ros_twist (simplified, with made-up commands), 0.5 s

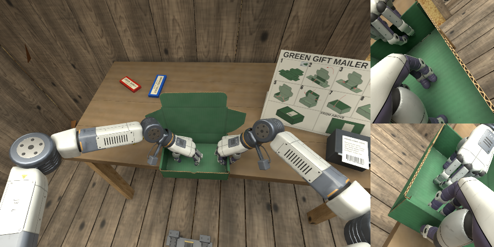R 516 -220 846, 0 3 -100, 2 100 3, 4, tips 16 34 124, 22 53 123, 1 53 122, -10 45 57, -22 41 52. L 526 -68 817, 0 -1 -100, 3 100 -1, 52, tips 14 -14 123, 23 -83 125, 6 -79 125, -10 -41 61, -22 -41 55. Base. Camera 181 -159 1533, 59 13 -80, 8 -99 -10

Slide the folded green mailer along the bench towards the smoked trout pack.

right_twist: {linear: {x: -0.001, y: 0.000, z: -0.047}, angular: {x: 0.03, y: 0.01, z: 0.00}}
right_gripper: {position: 0.000}
right_thumb: {thumb_x: 0.007, thumb_y: 0.009, thumb_z: -0.009}
right_index: {index_x: -0.001, index_y: -0.007, index_z: -0.004}
right_middle: {middle_x: -0.001, middle_y: 0.001, middle_z: 0.002}
right_ring: {ring_x: -0.001, ring_y: 0.002, ring_z: -0.002}
right_little: {little_x: 0.000, little_y: 0.000, little_z: 0.000}
left_twist: {linear: {x: 0.000, y: 0.000, z: 0.000}, angular: {x: 0.00, y: 0.00, z: 0.00}}
left_gripper: {position: 0.036}
left_thumb: {thumb_x: 0.001, thumb_y: 0.002, thumb_z: 0.001}
left_index: {index_x: 0.000, index_y: 0.000, index_z: 0.000}
left_middle: {middle_x: 0.000, middle_y: 0.000, middle_z: 0.000}
left_ring: {ring_x: 0.000, ring_y: 0.000, ring_z: 0.000}
left_little: {little_x: 0.000, little_y: 0.000, little_z: 0.000}
cmd_vel: {linear: {x: 0.000, y: 0.000}, angular: {z: 0.000}}
